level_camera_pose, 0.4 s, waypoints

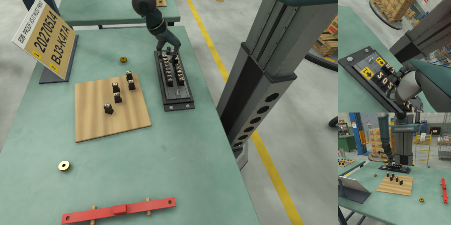R 9 489 634, -15 98 -10, 97 17 18, 14, tips 15 26 124, 16 67 125, 7 45 64. Base. Camera 555, 3 80 60, 100 -4 0
R502622409485598490597517518014t500500500i500500500m500500500 B500500500

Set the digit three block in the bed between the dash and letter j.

R494611399488594467581528552023t500494501i499506501m499498510
